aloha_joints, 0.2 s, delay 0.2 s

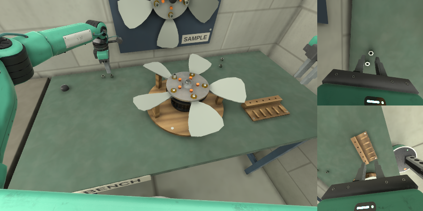R joints 110 71 -99 97 -82 99 115, 555 -478 207, 0 1 -100, -100 -2 0, 26. L joints 93 27 -109 48 -76 79 125, 790 311 46, 0 0 -100, -96 -27 0, 31. Torso joints 608. Base. Head 3 50. Camera 133 2 532, 64 3 -77, 5 -100 0
[1.628, 0.470, -1.897, 0.836, -1.328, 1.381, 2.179, 0.28, 1.928, 1.232, -1.733, 1.685, -1.426, 1.724, 2.005, 0.24, 0.608, 0.000, 0.000, 0.000, 0.048, 0.871]

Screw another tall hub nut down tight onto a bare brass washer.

[1.626, 0.471, -1.897, 0.838, -1.330, 1.376, 2.176, 0.28, 1.928, 1.231, -1.733, 1.684, -1.427, 1.725, 2.006, 0.24, 0.608, 0.000, 0.000, -0.001, 0.045, 0.872]
